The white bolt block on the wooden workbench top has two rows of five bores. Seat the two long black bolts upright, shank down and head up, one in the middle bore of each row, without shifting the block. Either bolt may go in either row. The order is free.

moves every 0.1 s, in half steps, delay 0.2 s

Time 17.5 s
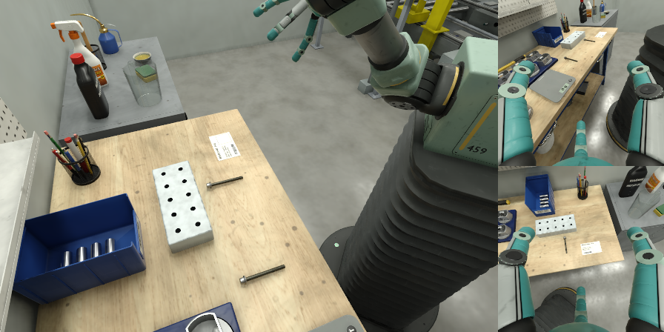C547 R519571424429569486518538591142t500418647i571541647m429541647e533526370 L612610269425535556546466582142t500582647i571459647m429459647e707625269

R502498501 L502498501
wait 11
R504500501499498498500
R507506496500494494500
R513516488499488488500
R520526480499482482500
R530534472502476475500e513496480
R538540465503468470500e519494477
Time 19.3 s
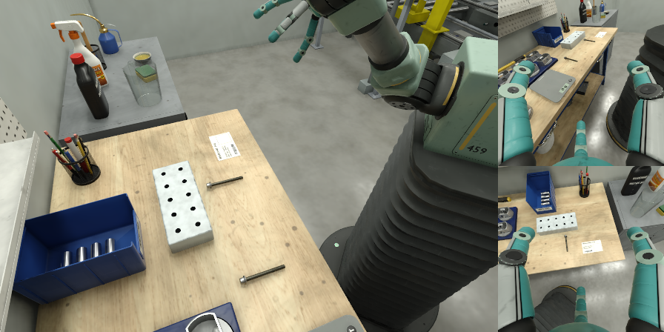C547 R520573423431571484517537591142t500418647i571541647m429541647e533526369 L612610269425535556546466582142t500582647i571459647m429459647e707625269

R550546462505460464500e522492474
R560550462506450459500e524492473
R573550462508440452500e523494471
R585550468512430449500e525496469
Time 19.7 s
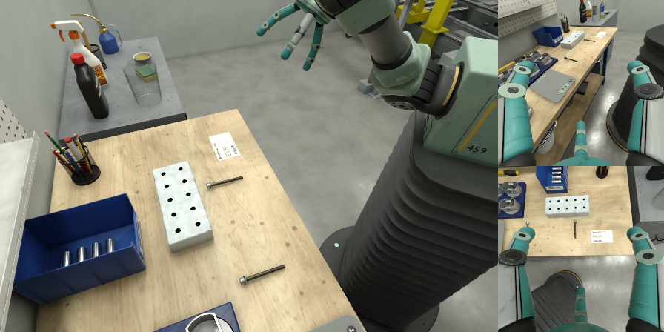C547 R525579417446581475507534594142t500418647i571541647m429541647e535525367 L612610269425535556546466582142t500582647i571459647m429459647e707625269

R595546477515420446500e524496465
R603542490516410444500e523498463
R607532505518400442500e523500463
R606520524517390440500e525502460
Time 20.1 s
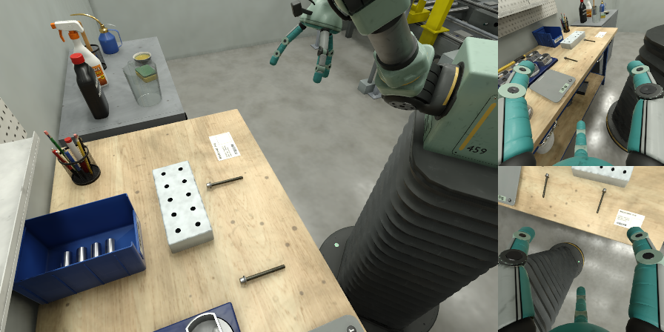C547 R539588411481593467481529594142t500418647i571541647m429541647e539523363 L612610269425535556546466582142t500582647i571459647m429459647e707625269

R598504545515380440500e528502458
R583490565515372438500e530504457
R559478584512364437500e533504454
R526466601512356437500e535506454
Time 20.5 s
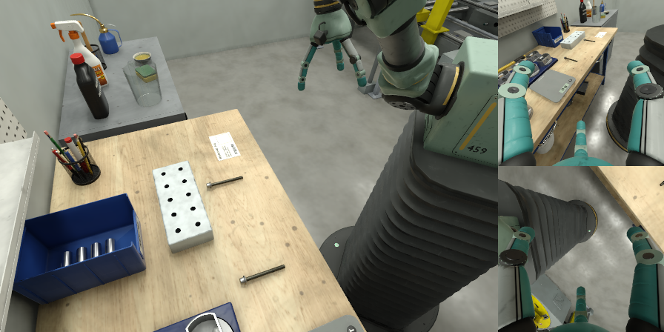C547 R559593415534593484436536568142t500418647i571541647m429541647e545522357 L612610269425535556546466582142t500582647i571459647m429459647e707625269

R487458609510350435500e537506451
R443454608510344433500e539508451
R399454595508340430500e541508450
R358460572508338428500e545510449
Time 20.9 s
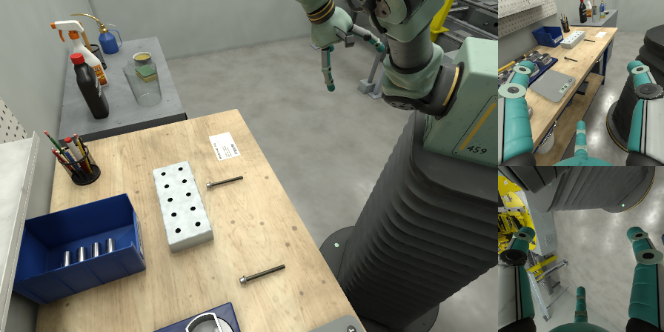C547 R564587432560575530420560510142t500418647i571541647m429541647e550523351 L612610269425535556546466582142t500582647i571459647m429459647e707625269

R320468541507336426500e547512449
R291482501509334423500e547512451
R275500455509334423500e549514450
R271520405511336423500e551514451
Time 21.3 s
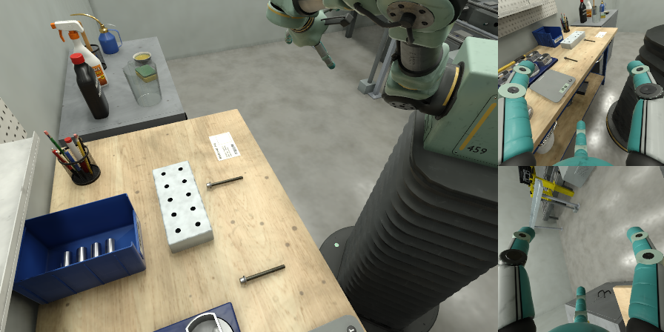C547 R541581445534551579468585458142t500418647i571541647m429541647e557524344 L612610269425535556546466582142t500582647i571459647m429459647e707625269

R283542356511338423500e552514455
R305560313513340422500e555514457
R339578279515342424500e553514459
R377594257518346425500
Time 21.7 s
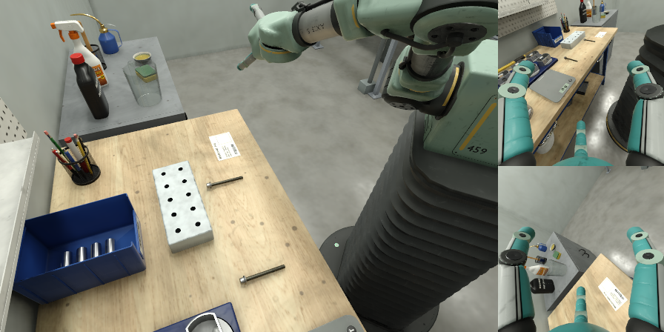C547 R502584429476544587544584470142t500418647i571541647m429541647e564526337 L612610269425535556546466582142t500582647i571459647m429459647e707625269

R419604246518352427500
R459610248519358431500
R493608260520364435500
R521606278520372441500
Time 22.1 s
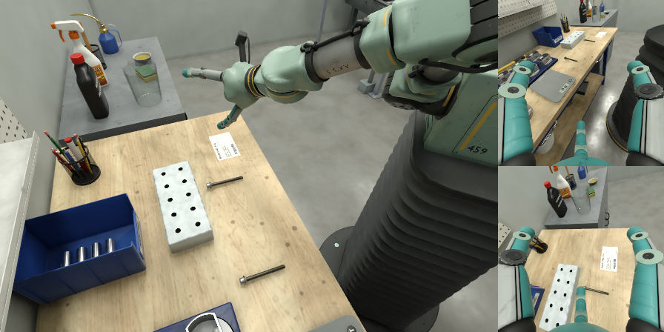C547 R482597395438554557576561524142t500418647i571541647m429541647e570528333 L612610269425535556546466582142t500582647i571459647m429459647e707625269

R540598297519378445500
R554588320516386452500
R564580343516394459500
R570570364513404463500
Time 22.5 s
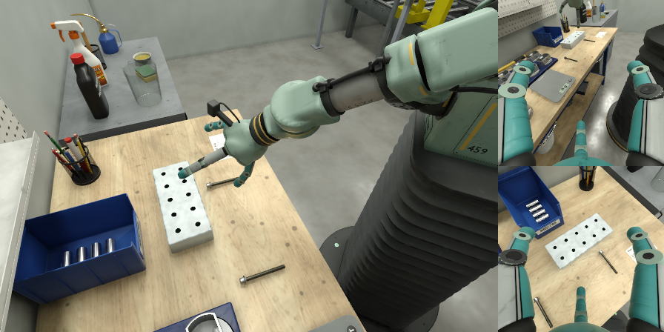C547 R484617352435575512547527584142t500418647i571541647m429541647e576531328 L612610269425535556546466582142t500582647i571459647m429459647e707625269

R573560384510412468500
R572548403507422473500
R566540421505432478500
R560532437503444481500
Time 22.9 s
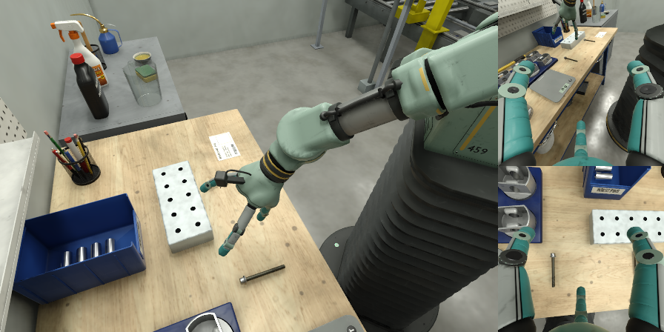C547 R494627331449586490506515599142t500418647i571541647m429541647e577532326 L612610269425535556546466582142t500582647i571459647m429459647e707625269

R549524452502454485500
R540518465501466489500
R527510478500476492500
R516506490
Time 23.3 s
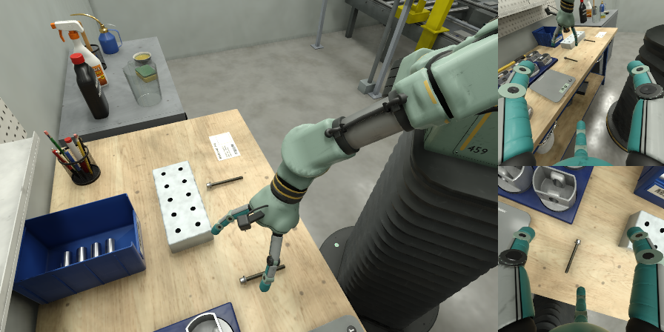C547 R505634319465591478473513596142t500418647i571541647m429541647e578533326 L612610269425535556546466582142t500582647i571459647m429459647e707625269

hold
hold
hold
hold
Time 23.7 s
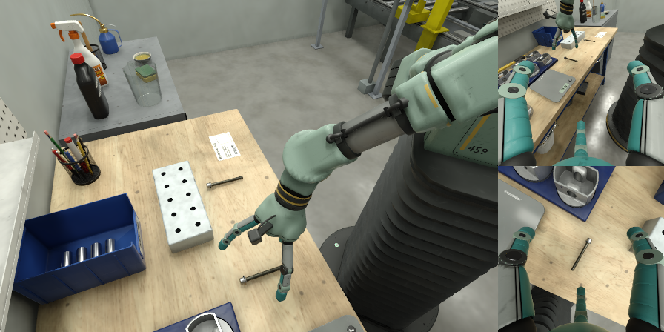C547 R509635316471592475464514592142t500418647i571541647m429541647e577533326 L612610269425535556546466582142t500582647i571459647m429459647e707625269

hold
R499496504
R500496506
hold
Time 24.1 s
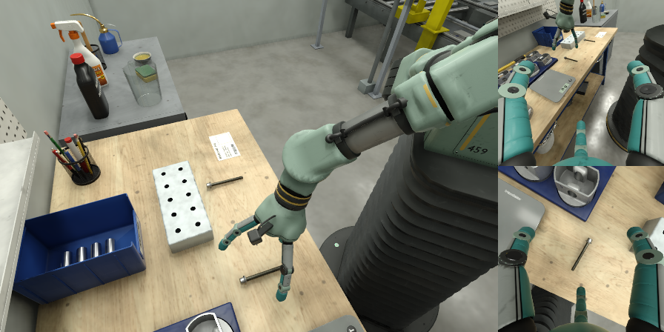C547 R509635316471592475464514592142t500418647i571541647m429541647e577533326 L612610269425535556546466582142t500582647i571459647m429459647e707625269

hold
hold
hold
hold
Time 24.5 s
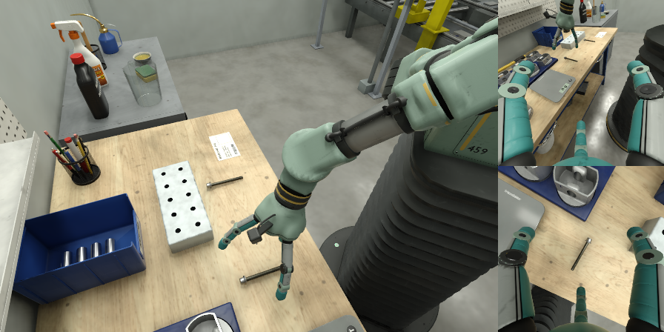C547 R509635316471592475464514592142t500418647i571541647m429541647e577533326 L612610269425535556546466582142t500582647i571459647m429459647e707625269

hold
hold
hold
hold
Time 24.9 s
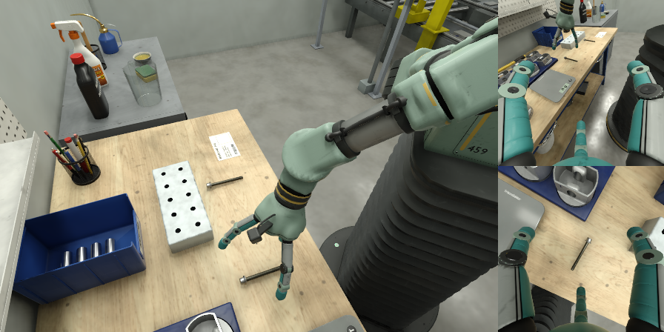C547 R509635316471592475464514592142t500418647i571541647m429541647e577533326 L612610269425535556546466582142t500582647i571459647m429459647e707625269

hold
hold
hold
hold
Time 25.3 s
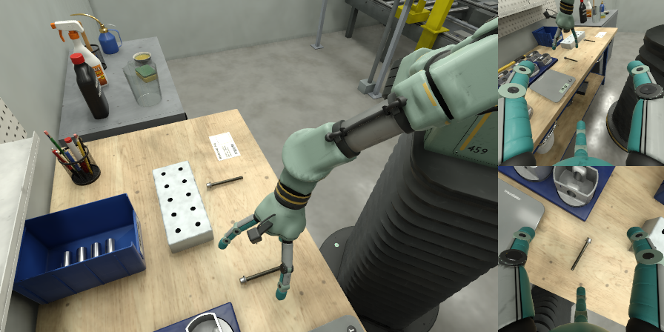C547 R509635316471592475464514592142t500418647i571541647m429541647e577533326 L612610269425535556546466582142t500582647i571459647m429459647e707625269

hold
hold
hold
hold
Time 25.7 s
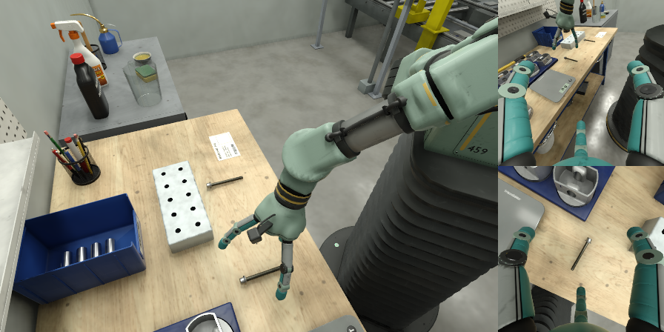C547 R509635316471592475464514592142t500418647i571541647m429541647e577533326 L612610269425535556546466582142t500582647i571459647m429459647e707625269

R494520508507500494500t500504500i497498500m503498500
R488544511513500486500t500512500i490494500m510494500
R481572515520500480500i490494500m510494500
R478586518521500478500t500510500i491495500m509495500
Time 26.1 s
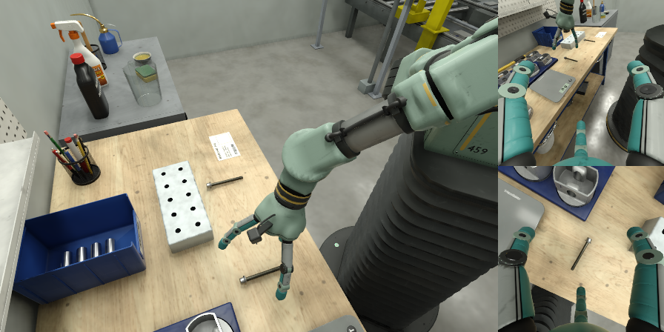C547 R508637317472593476464513592142t500420647i569540647m431540647e575535325 L612610269425535556546466582142t500582647i571459647m429459647e707625269

R479588516523500477500t500507500i491495500m509495500e446588467
R485580512521500478500t500506500i491495500m509495500e461598461
R492564508521500478500t500505500i491495500m509495500e472590466
R497548505520500480500t500506500i491495500m509495500
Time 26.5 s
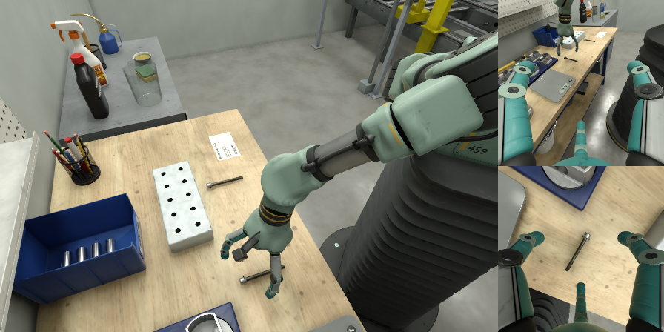C547 R505650319484598488465506594115t500434647i557533647m443533647e566547320 L612610269425535556546466582142t500582647i571459647m429459647e707625269

R499528504t500507500i491495500m509495500
Rt500508500i490495500m510495500 L501496504
R501502504501500498500t500508500i490494500m510494500
Rt500508500i490494500m510494500
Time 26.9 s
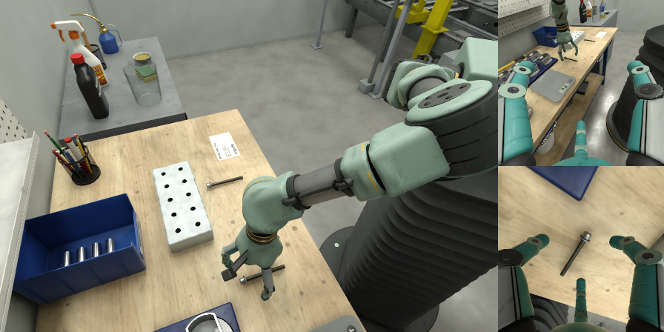C547 R505658320494600498466500594094t500441647i546527647m454527647e563556317 L612610269425535556546466582142t500582647i571459647m429459647e707625269

Rt500508500i490494500m510494500
Rt500508500i489494500m511494500
Rt500511500i489494500m511494500
Rt500512500i489493500m511493500
